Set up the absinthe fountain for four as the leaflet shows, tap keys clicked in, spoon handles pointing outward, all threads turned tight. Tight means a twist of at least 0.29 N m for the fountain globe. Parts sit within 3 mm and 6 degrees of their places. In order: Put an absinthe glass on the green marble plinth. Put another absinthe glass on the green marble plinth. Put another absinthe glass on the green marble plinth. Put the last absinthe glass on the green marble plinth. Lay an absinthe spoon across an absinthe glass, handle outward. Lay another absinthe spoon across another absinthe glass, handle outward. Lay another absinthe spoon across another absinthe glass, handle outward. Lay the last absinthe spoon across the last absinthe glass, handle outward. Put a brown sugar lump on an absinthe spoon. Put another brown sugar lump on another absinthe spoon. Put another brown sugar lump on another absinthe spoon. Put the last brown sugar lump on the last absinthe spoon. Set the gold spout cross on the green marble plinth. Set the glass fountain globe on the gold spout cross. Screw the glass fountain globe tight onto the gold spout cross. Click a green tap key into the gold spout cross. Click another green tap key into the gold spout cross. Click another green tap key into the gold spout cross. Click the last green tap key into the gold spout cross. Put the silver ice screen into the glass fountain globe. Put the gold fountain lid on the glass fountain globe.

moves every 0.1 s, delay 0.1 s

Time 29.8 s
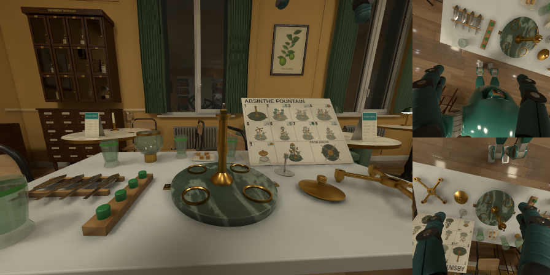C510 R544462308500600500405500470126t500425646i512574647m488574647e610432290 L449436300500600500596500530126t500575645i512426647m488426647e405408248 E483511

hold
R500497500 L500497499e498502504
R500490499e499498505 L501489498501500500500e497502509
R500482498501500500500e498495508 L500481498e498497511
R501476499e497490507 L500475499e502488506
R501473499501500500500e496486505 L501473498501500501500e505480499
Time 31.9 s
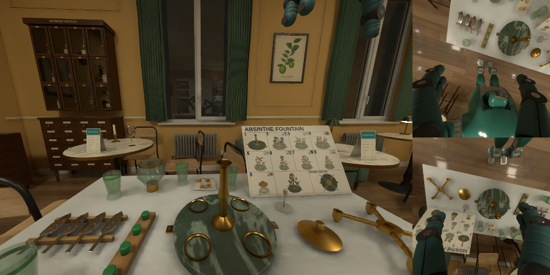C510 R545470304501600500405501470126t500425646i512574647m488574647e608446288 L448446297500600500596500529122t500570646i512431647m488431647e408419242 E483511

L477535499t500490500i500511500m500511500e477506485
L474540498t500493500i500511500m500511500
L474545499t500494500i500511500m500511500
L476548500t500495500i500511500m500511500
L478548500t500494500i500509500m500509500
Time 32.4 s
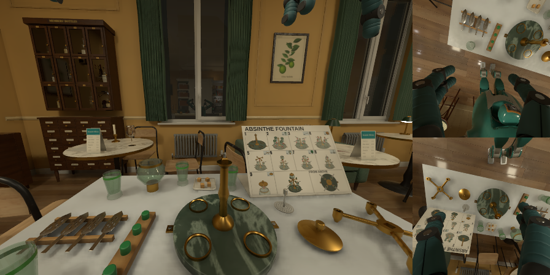C510 R545469304501600500405501470126t500425646i512574647m488574647e608445288 L435469296500600500596500529091t500557646i512449647m488449647e394427236 E483511

L480549499t500493500i500504500m500504500
L481550499t500492500i500504500m500504500
R500499500 L483550500t500501500i500502500m500502500
L485551500t500494500i500509499m500509499
L487552500t500497500i500501500m500501500
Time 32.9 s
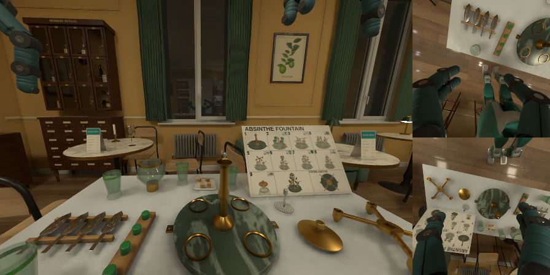C510 R545469304501600500405501470126t500425646i512574647m488574647e608445288 L425497296500600500596500529079t500551646i512456647m488456647e384440233 E483511

L488552500t500495499
L490551500e492519500
L492553500e495518503
L494553500e496519505
L495553500e497521506
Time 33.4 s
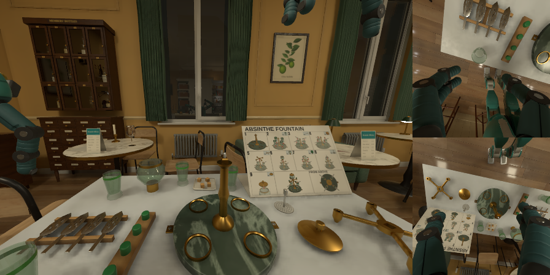C510 R545469304501600500405501470126t500425646i512574647m488574647e608445288 L420527296500600500596500529074t500546645i512455647m488455647e380451234 E483511

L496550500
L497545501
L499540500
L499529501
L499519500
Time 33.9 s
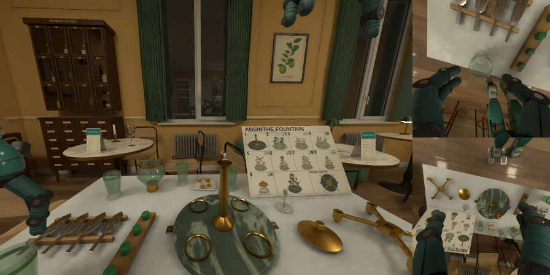C510 R545469304501600500405501470126t500425646i512574647m488574647e608446288 L418550296500600500596500529074t500546645i512455647m488455647e380462238 E483511

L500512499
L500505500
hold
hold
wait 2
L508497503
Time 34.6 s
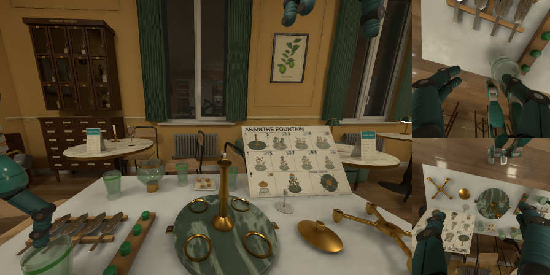C510 R545469304501600500405501470126t500425646i512574647m488574647e608446288 L418554296500600500596500529074t500546645i512455647m488455647e380464239 E483511

L516496506
L522495508
L523496508e511497515
L520498506e510497513
L514501504e507500509
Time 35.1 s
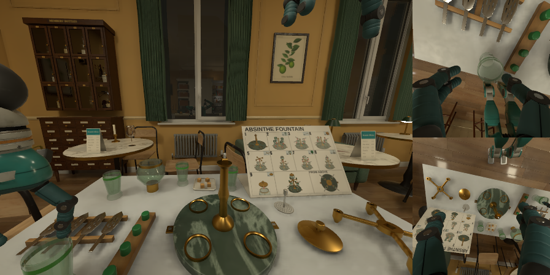C510 R545469304501600500405501470126t500425646i512574647m488574647e608446288 L428552299500600500596500529074t500546645i512455647m488455647e385463246 E483511

L507503503
L502506501
L500505500
hold
hold
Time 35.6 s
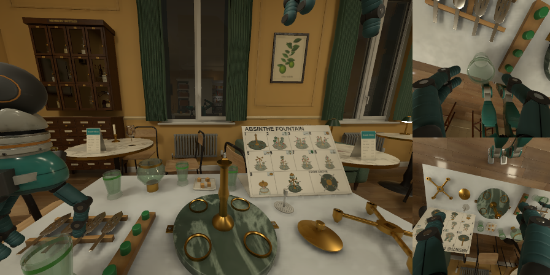C510 R545469304501600500405501470126t500425646i512574647m488574647e608445288 L431553300500600500596500529074t500546645i512455647m488455647e387464248 E483511

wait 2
L500508500t500495501i500505500m500505500
L500516499
L500519499t500495500
L499518500t500496500i500505500m500505500
L499514500t500495500i500505500m500505500
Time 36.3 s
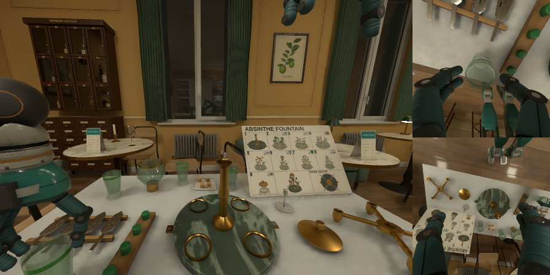C510 R545469304501600500405501470126t500425646i512574647m488574647e608445288 L431560300500600500596500529064t500541646i512460647m488460647e387468249 E483511

L500509500t500495500i500505500m500505500
Lt500495500i500505500m500505500
L500501500t500495500i500505500m500505500
Lt500495500i500505500m500505500
Lt500495500i500506500m500506500
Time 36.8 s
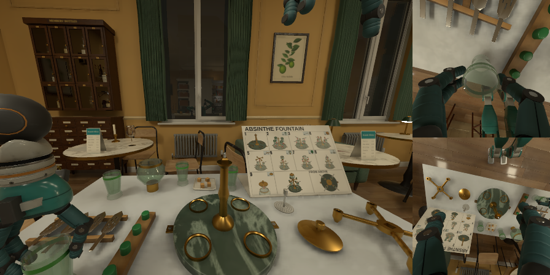C510 R545469304501600500405501470126t500425646i512574647m488574647e608445288 L431563300500600500596500529051t500535646i512467647m488467647e387470249 E483511

Lt500499500i500506500m500506500
Lt500499500i500501500m500501500
Lt500493499i500504499m500504499
Lt500487497i500507498m500506498
Lt500484495i500511497m500510497
L500499500t500485496
L501491500i500512497m500511497
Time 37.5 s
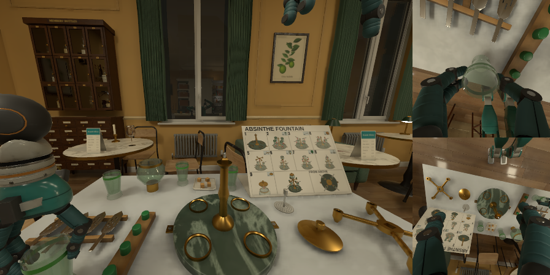C510 R545469304501600500405501470126t500425646i512574647m488574647e608445288 L431563300500600500596500529045t500531645i512469647m488470647e387470249 E483511

L504482501m500511498
L513475504
L525472507
L537478510e521489519
L546487513e529494525
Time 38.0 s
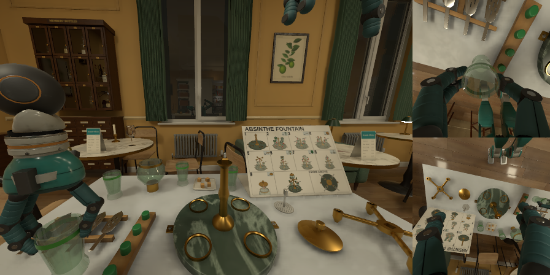C510 R545469304501600500405501470126t500425646i512574647m488574647e608445288 L441552303500600500596500529045t500531645i512469647m488470647e392464253 E483511

L550495514e533501527
L551499515e536504527
L550502514e537506525
L550502514e539506522
L550501514
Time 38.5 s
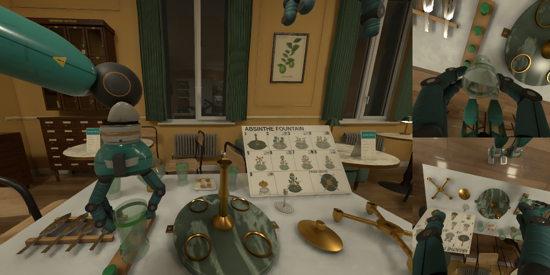C510 R545469304501600500405501470126t500425646i512574647m488574647e608445288 L468551310500600500596500529045t500531645i512469647m488470647e413466268 E483511

L549501514
L544502512
L538502511
L529502509501500499500
L521502506
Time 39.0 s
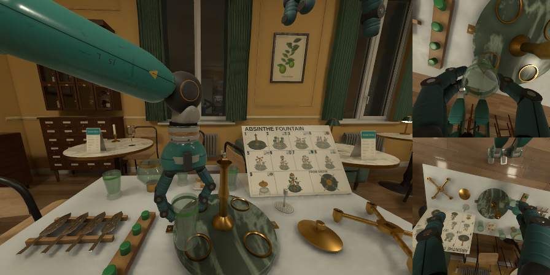C510 R545469304501600500405501470126t500425646i512574647m488574647e608445288 L491552317500600500596500529045t500531645i512469647m488470647e433471274 E483511

L512503503
L505504501
hold
hold
hold
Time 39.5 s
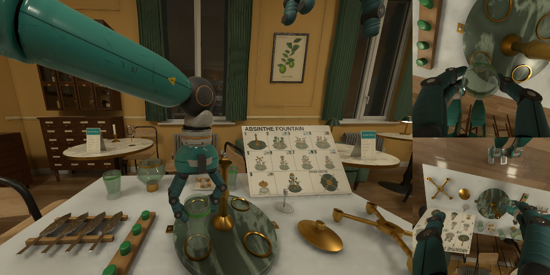C510 R545469304501600500405501470126t500425646i512574647m488574647e608445288 L494554318500600501596499529045t500531645i512469647m488470647e436472275 E483511

hold
hold
L500506501
L500513501499501501500
L500513500
L500508500
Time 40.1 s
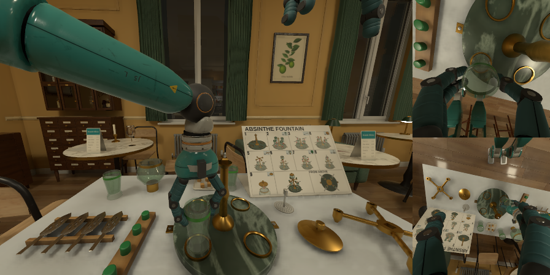C510 R545469304501600500405501470126t500425646i512574647m488574647e608445288 L494558318500600500596500528045t500531645i512469647m488470647e438475275 E483511

hold
L500501500
L500500500
hold
Lt500490498i500509498m500508498
Lt500496500i500503500m500503500
L500499500t500501500i500499500m500499500
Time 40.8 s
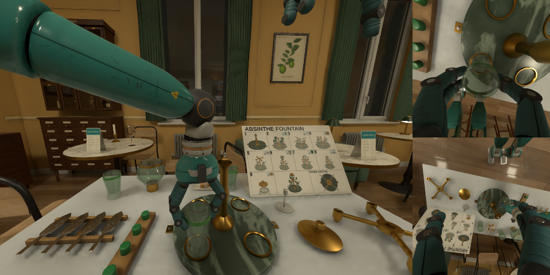C510 R545469304501600500405501470126t500425646i512574647m488574647e608445288 L494559318500600500596500528045t500532645i512469647m488470647e438476275 E483511

Lt500502500i500498500m500498500
L500498500t500503500i500497500m500497500
L500490500t500504500i500496500m500496500
L499481500t500511500i500489500m500488500
L495475504500504500500t500511500i500489500m500488500
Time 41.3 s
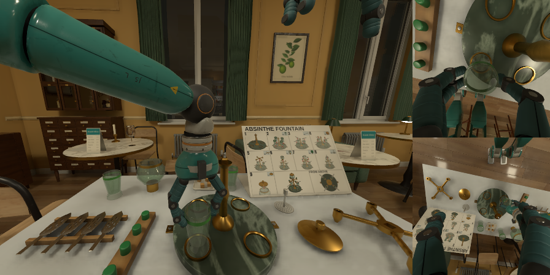C510 R545469304501600500405501470126t500425646i512574647m488574647e608445288 L494554318500600500596500528057t500538646i512463647m488464647e437473275 E483511

L490475508500509500500
L479484517500517500500
L468495522500526500500
L457501523500532500500
L451502519500536500500
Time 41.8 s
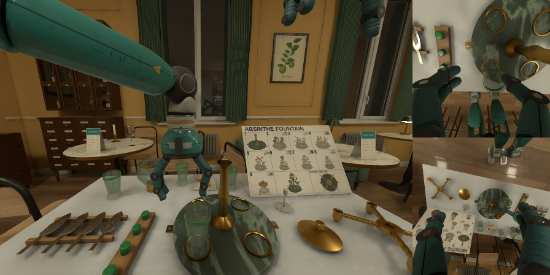C510 R545469304501600500405501470126t500425646i512574647m488574647e608445288 L480547327500600500600500491074t500546646i512455647m488455647e430471274 E483511

L450503512500536500500
L454502506500533500500
L461501501500527500500
L469501499500521500500
L480501498500514500500
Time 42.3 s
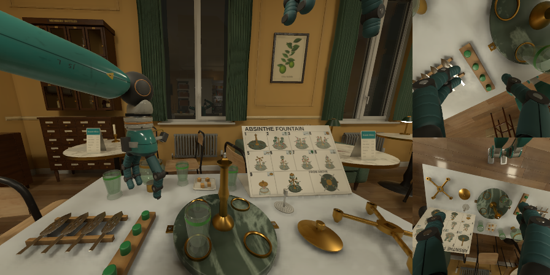C510 R545469304501600500405501470126t500425646i512574647m488574647e608445288 L457548330500600500580500440074t500546646i512455647m488455647e416473270 E483511

L488501498500509500500
L495500499
L499500500
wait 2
B500500499
B503500493
